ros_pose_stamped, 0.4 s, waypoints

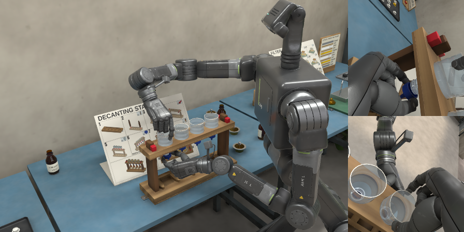R 440 -20 256, 0 0 -100, -58 82 0, 33, tips 15 14 125, 15 80 125, 7 44 65, -10 42 58, -22 41 52. L 432 -18 154, 55 -84 -1, -80 -53 27, 14, tips 16 -26 124, 16 -65 125, 7 -45 63, -10 -43 56, -22 -42 51. Base. Camera 443 1126 910, -3 -89 -45, -100 6 -4
right_pose: {position: {x: 0.4396, y: -0.0202, z: 0.2557}, orientation: {x: 0.302, y: -0.953, z: -0.001, w: 0.002}}
right_gripper: {position: 0.0332}
right_thumb: {thumb_x: 0.0149, thumb_y: 0.0139, thumb_z: 0.1245}
right_index: {index_x: 0.0150, index_y: 0.0802, index_z: 0.1254}
right_middle: {middle_x: 0.0067, middle_y: 0.0441, middle_z: 0.0654}
right_ring: {ring_x: -0.0104, ring_y: 0.0422, ring_z: 0.0579}
right_little: {little_x: -0.0217, little_y: 0.0410, little_z: 0.0524}
left_pose: {position: {x: 0.4316, y: -0.0182, z: 0.1545}, orientation: {x: 0.667, y: -0.249, z: 0.567, w: 0.415}}
left_gripper: {position: 0.0144}
left_thumb: {thumb_x: 0.0159, thumb_y: -0.0257, thumb_z: 0.1240}
left_index: {index_x: 0.0159, index_y: -0.0651, index_z: 0.1254}
left_middle: {middle_x: 0.0068, middle_y: -0.0450, middle_z: 0.0630}
left_ring: {ring_x: -0.0098, ring_y: -0.0425, ring_z: 0.0558}
left_little: {little_x: -0.0221, little_y: -0.0418, little_z: 0.0507}
base: {forward: 0.0000, left: 0.0000, turn_left: 0.000}

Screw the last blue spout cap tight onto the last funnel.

right_gripper: {position: 0.0164}
right_thumb: {thumb_x: 0.0162, thumb_y: 0.0367, thumb_z: 0.1205}
right_index: {index_x: 0.0170, index_y: 0.0575, index_z: 0.1212}
right_middle: {middle_x: 0.0062, middle_y: 0.0446, middle_z: 0.0643}
right_ring: {ring_x: -0.0105, ring_y: 0.0428, ring_z: 0.0564}
right_little: {little_x: -0.0217, little_y: 0.0416, little_z: 0.0515}
left_pose: {position: {x: 0.4351, y: -0.0168, z: 0.1580}, orientation: {x: 0.666, y: -0.249, z: 0.567, w: 0.415}}
left_gripper: {position: 0.0000}
left_thumb: {thumb_x: 0.0173, thumb_y: -0.0451, thumb_z: 0.1182}
left_index: {index_x: 0.0184, index_y: -0.0460, index_z: 0.1191}
left_ring: {ring_x: -0.0099, ring_y: -0.0427, ring_z: 0.0557}
left_little: {little_x: -0.0218, little_y: -0.0419, little_z: 0.0506}
